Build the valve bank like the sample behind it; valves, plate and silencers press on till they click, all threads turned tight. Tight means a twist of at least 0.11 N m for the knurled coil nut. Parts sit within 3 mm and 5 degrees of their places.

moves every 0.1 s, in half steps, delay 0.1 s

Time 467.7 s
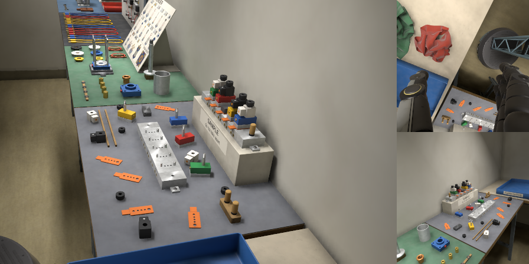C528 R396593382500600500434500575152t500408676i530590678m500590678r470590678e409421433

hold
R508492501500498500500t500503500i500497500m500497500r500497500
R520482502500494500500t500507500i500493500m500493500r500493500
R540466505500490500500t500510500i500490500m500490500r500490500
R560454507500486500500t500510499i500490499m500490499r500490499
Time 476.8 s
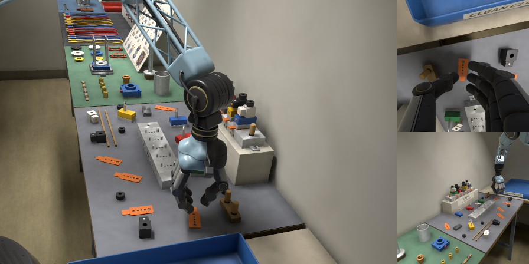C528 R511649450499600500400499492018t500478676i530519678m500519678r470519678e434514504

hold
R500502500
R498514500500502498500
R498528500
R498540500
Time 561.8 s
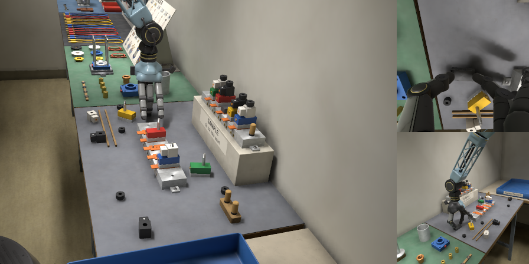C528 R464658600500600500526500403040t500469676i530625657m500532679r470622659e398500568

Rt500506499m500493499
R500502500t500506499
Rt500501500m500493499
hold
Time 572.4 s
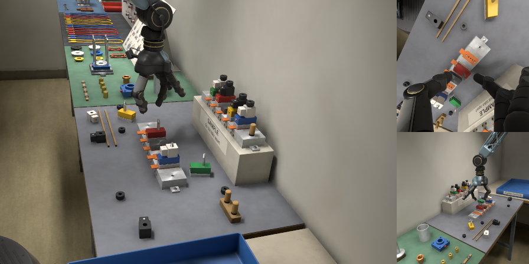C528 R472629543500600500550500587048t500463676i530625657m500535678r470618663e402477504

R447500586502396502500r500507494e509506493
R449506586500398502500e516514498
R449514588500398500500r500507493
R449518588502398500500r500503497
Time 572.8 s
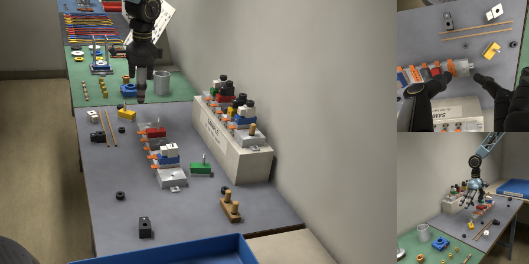C528 R461629561500600499478500597048t500463676i530625657m500535678r470623658e403478504

R451524583502404502500r500502498
R456526575502412502500r500503498
R462530564502426500500r500504496
R470530551502442500500r500502498
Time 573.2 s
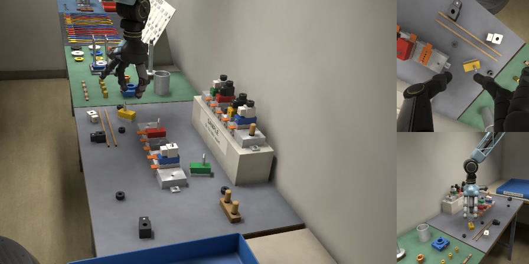C528 R451634578499600500421499562048t500463676i530625657m500535678r470623658e409483507

R480530532502462500500
R487526521500478500500
R495514507500490500500
hold
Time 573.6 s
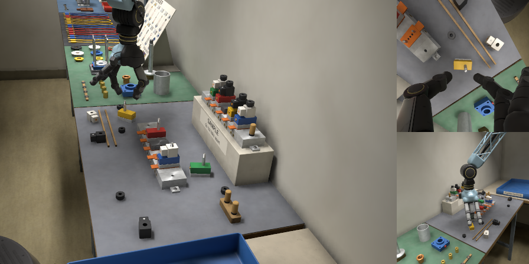C528 R447640584499600499408499540048t500463676i530625657m500535678r470625657e414488510

R500500498
hold
R500504500
R498518498
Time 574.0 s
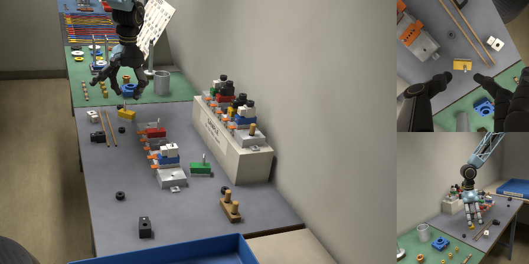C528 R447640584499600500408499539048t500463676i530625657m500535678r470625657e414488511

R496536498500500498500
R496552498
R496556498500500498500
R498548498
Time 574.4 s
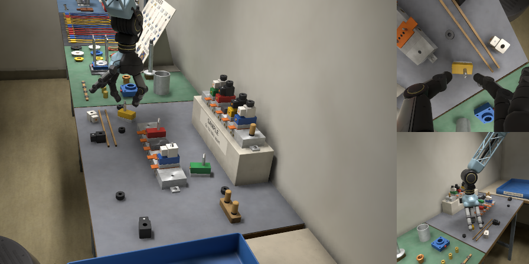C528 R447648584500600500408500540048t500463676i530625657m500535678r470625657e416491513

R498534500
R500516500
R500506498
hold
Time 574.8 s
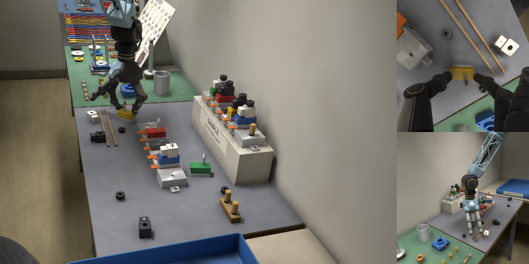C528 R447654584500600500408500540048t500463676i530625657m500535678r470625657e419495516

hold
Rt500501500m500498500
Rt500505500m500495500
Rm500495500
Rt500505500m500495500
Rt500505500m500494500
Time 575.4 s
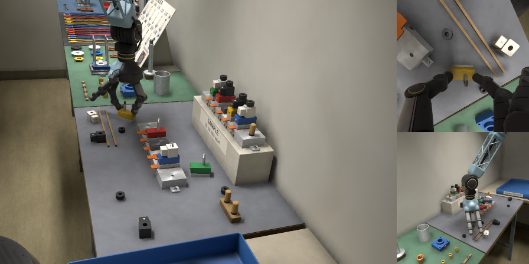C528 R447654584500600500408500540043t500466676i530625657m500532678r470625657e419495516

R500502500t500505500m500494500
Rt500505500m500494499
Rt500505500m500493499
Rt500499500
Rt500499500
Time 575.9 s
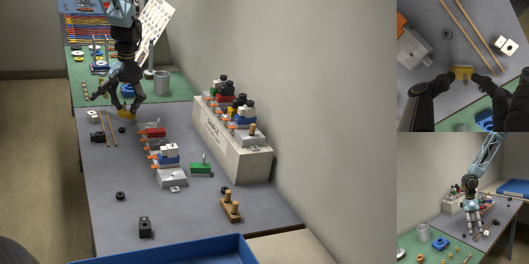C528 R447654584500600500408500540035t500471676i530625657m500529679r470625657e419495516

Rm500494500
R502502500t500501500m500498500
Rt500512496i500497502m500484494r500496503
R500502500t500523492i500494505m500469486r500493506
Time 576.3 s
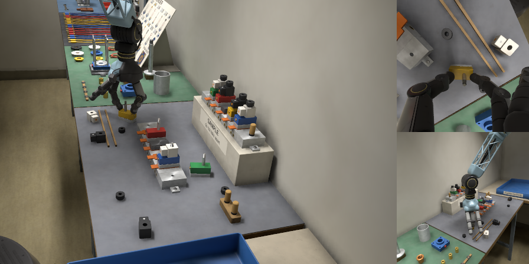C528 R447654584500600500408500540035t500469676i530625657m500526679r470625657e419495516

Rt500531487i500493506m500457478r500493506
Ri500492506r500492506
Ri500492506r500492506
Ri500492506r500492506
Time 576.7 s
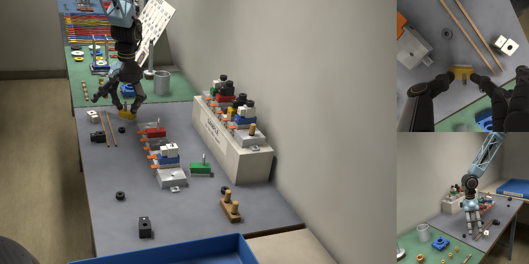C528 R447654584500600500408500540034t500469676i530615664m500527678r470615664e419495516

Ri500492505r500492505
R500498500i500492505r500492505
R500486498500502500500i500492505r500492505
R499472494500506500500i500492505r500492505
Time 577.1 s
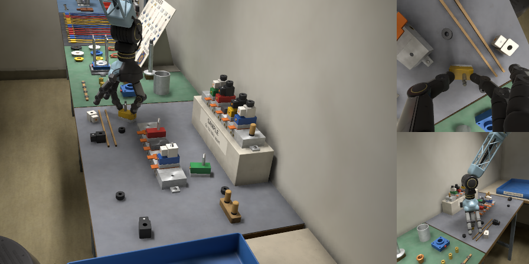C528 R447653584500600500408500540034t500469676i530606671m500527679r470606671e419495516

R501462476500520498500
R501458456500536500500
R504456432500554500500
R509458414500570500500
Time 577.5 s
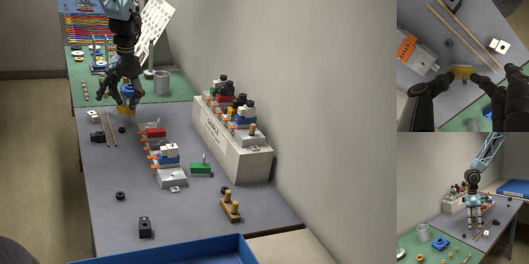C528 R447646577500600500417500556034t500469676i530599675m500527679r470599675e414489513

R515460399500586500500
R522462388500596502500
R533464383500602500500
R544468387500604500500
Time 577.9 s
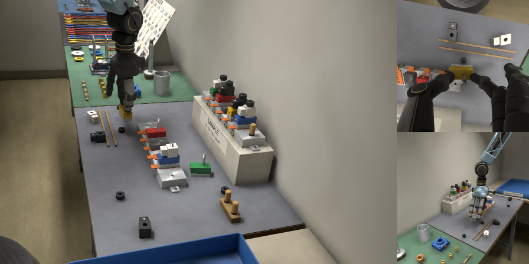C528 R451638556500600500466500594034t500469676i530599675m500527679r470599675e404478505

R557474394500604500500
R571480396500604502500
R581486401500600502500
R588492410500596500500e522516487
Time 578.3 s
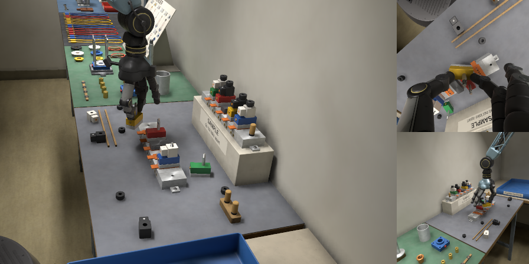C528 R463633534500600501540499592034t500469676i530599675m500527679r470599675e398474500

R589502420498588500500e531524494
R583510430498580500500
R569520444498564500500
R556528459498548498500
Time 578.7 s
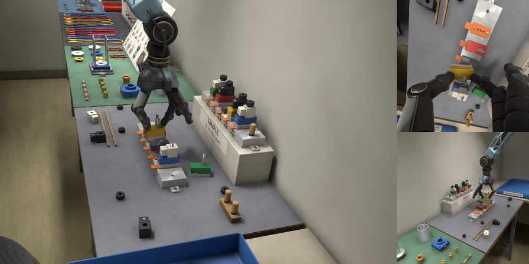C528 R481634518500600500586500551034t500469676i530599675m500527679r470599675e404479498

R535534476500530498500
R517532490500516498500
R505518495
R500506500
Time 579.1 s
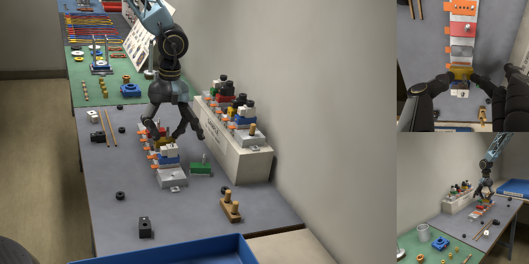C528 R488640513500600500595500533034t500469676i530599675m500527679r470599675e411485499

hold
hold
R498502500500500500500
R498506500502502502500
R498510500
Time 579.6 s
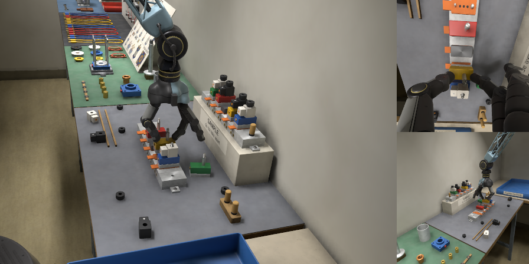C528 R487641513501600500594499533034t500469676i530599675m500527679r470599675e412485499

R500510500
R498510502
R498510502
R500510500
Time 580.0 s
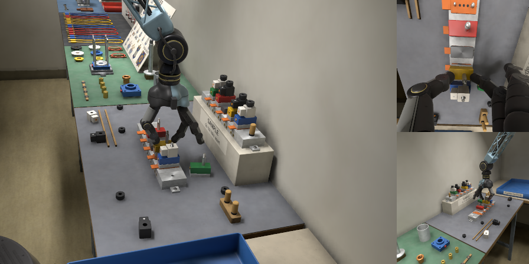C528 R487643513500600501595500532034t500469676i530599675m500527679r470599675e413487498

R500510500
R500514500
R500518500
R500522500
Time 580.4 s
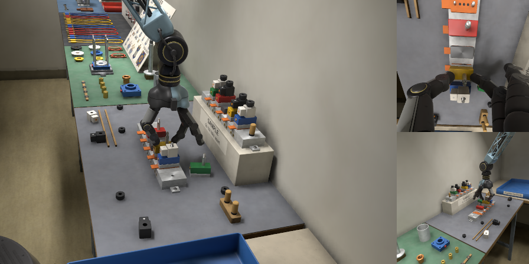C528 R487644513500600501595500532034t500469676i530599675m500527678r470599675e414487499

R498526500
R498530502
R498528502
R500500500
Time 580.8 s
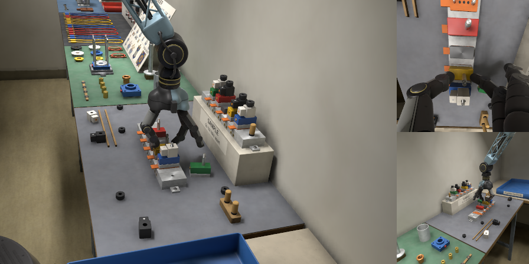C528 R487646513500600501595500532034t500469676i530599675m500527678r470599675e415488499

hold
hold
hold
hold
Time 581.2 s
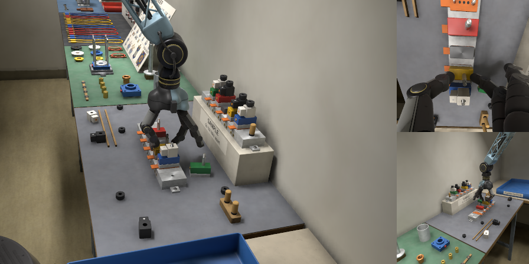C528 R487645513500600501595500532034t500469676i530599675m500527678r470599675e414488499

hold
R498498502
R498494502
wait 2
R500498500500500500500
hold
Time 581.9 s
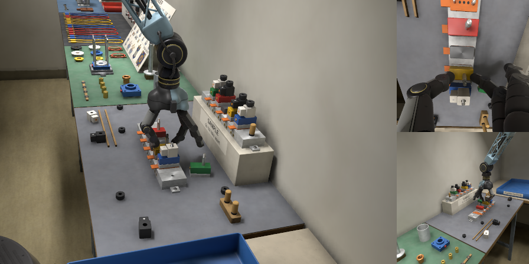C528 R487645513500600501595499532034t500469676i530599675m500527679r470599675e414488499

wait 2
Rt500529489i500501499m500459480r500501499
Rt500519494i500510494m500473489r500510494
Rt500504498i500520487m500495497r500520487
Rt500496500i500520486m500506500
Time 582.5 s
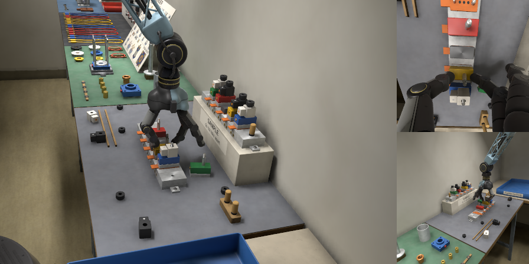C528 R487645513500600501595499532034t500469676i530605672m500527679r470605672e414488499

Rt500495500i500514489m500507500r500514489
Ri500509493m500507500r500509492
Rt500498500m500503500
R498502500
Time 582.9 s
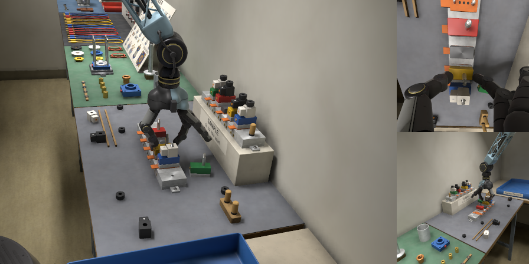C528 R487645513500600501595499532045t500465676i530624658m500533678r470622659e414488499

hold
hold
hold
R500484500500500502500
R502466500500498502500
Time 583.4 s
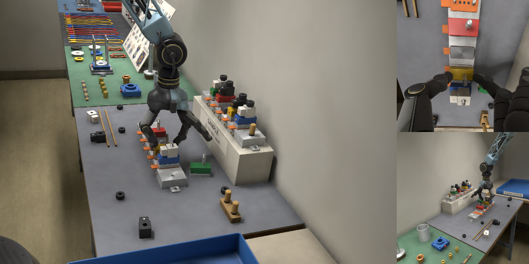C528 R487645513500600501595500532045t500465676i530625657m500533678r470624657e414488499

R508448497500486500500
R517442494500472500500
R534446486500448500500
R547460480500428500500
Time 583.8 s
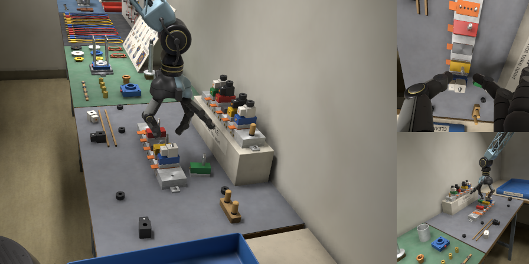C528 R490635512500600501589500545045t500465676i530625657m500533678r470624657e410484497

R553478476500414500500
R556494475500408500500
R558510475500406500500
R556522475500408500500
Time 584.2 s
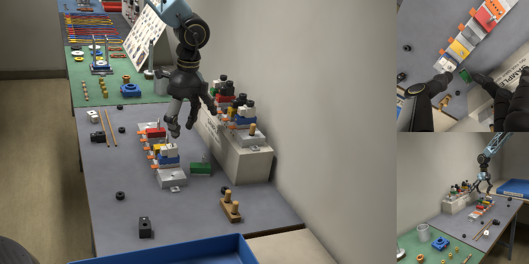C528 R501631507499600500546500589045t500465676i530625657m500533678r470624657e413488487

R547530480500422500500
R536534484500438498500
R523534491500460498500
R515530496500478498500
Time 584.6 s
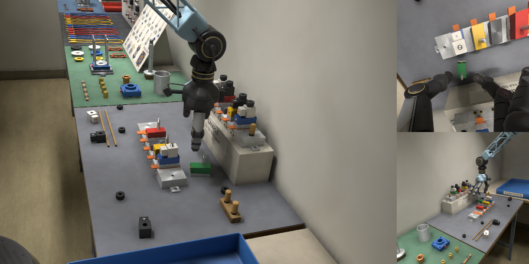C528 R510637503499600500495500600045t500465676i530625657m500533678r470624657e421498478

R506520497500490498500
hold
hold
hold
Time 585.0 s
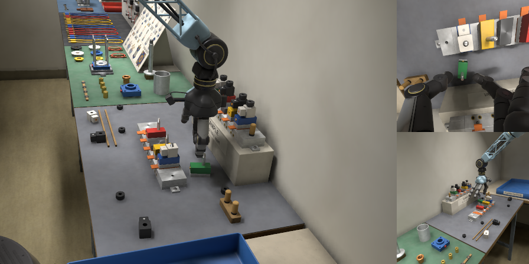C528 R511641503499600500488500599045t500465676i530625657m500533678r470624657e423502476

R498508502t500501500m500499500
R498514502t500505500m500495500
R498518502t500508500m500492500
R500518502500502500500t500510500m500490500
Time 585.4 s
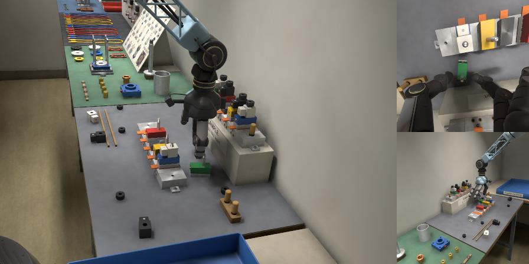C528 R511642503499600500488500599040t500467676i530625657m500531678r470624657e424502477

R498518502t500506498i500498502m500490497r500498502
R500518502t500501500i500500499m500499500r500501500
R500516502t500502501m500499501
R500516502t500504499i500499500m500494498r500499501e507510495
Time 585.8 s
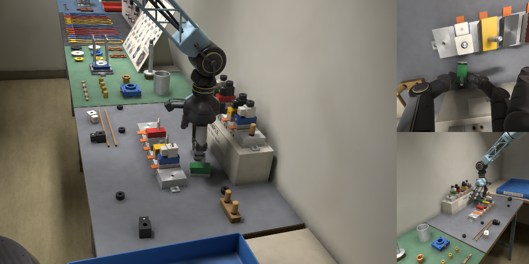C528 R511646503499600500489500599025t500474675i530623659m500523677r470625657e425504477

R498518502t500516494i500499501m500476490r500494505e507510495
R498520500t500501501i500505496m500500501r500500499e506510499
R500518500t500505499i500504496m500496499r500499501e506510501
R500518502t500494503i500505496m500512505r500503497e506510501
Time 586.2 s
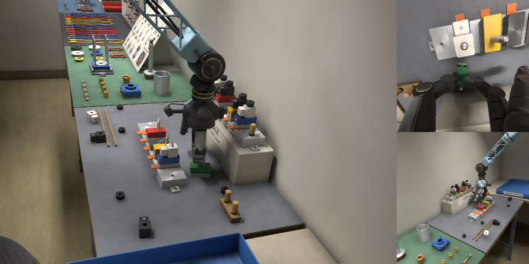C528 R511650503499600500489500599008t500481674i530621661m500512675r470622659e427506476

R500518502i500505496e506510501
R500518500i500503497e506510501
R500512500i500503497e504506500
Rr500501500e502502500
